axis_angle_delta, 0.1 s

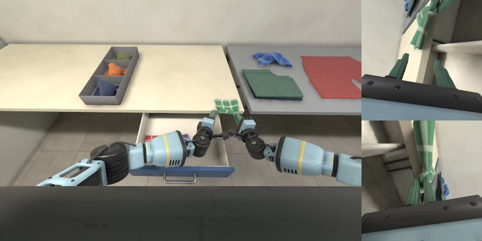R 590 -296 803, 97 6 -23, 23 0 97, 9. L 569 -161 821, 87 -42 -27, -30 0 -95, 56. Base. Head 0 54. Camera 163 0 1352, 59 0 -81, 0 -100 0

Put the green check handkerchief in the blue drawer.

right position: 0.0 0.0 0.0; gripper: 0.5
left position: 0.7 -1.2 0.8; rotation: 0.02 1.00 -0.01 3.0; gripper: 6.1
